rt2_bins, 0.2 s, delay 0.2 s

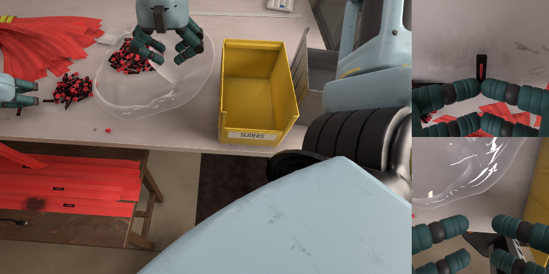R 428 -222 159, 0 0 -100, -64 -77 0, 18, tips 19 -17 109, 19 17 109, -19 17 109, -19 -17 109. L 707 71 18, 41 -19 -89, 53 84 6, 0, tips 19 8 108, 19 -7 108, -19 -6 108, -19 7 108. Camera 115 -37 442, 39 -36 -85, -66 -75 1

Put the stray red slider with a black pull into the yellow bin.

0 128 128 128 128 128 128 213 128 128 128 128 128 128 128 128 128 128 128 128 128 128 128 128 128 128 255 128 128 128 128 128 128 128 128 128 128 128 128
